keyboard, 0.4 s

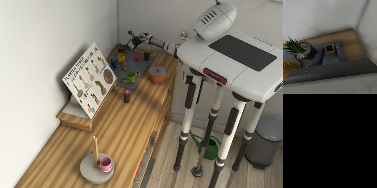R -97 1347 2119, -73 64 23, 30 0 95, 40. Base. Camera 2164, 2 66 75, 100 -4 0

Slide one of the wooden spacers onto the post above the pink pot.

> a5 f5 w2
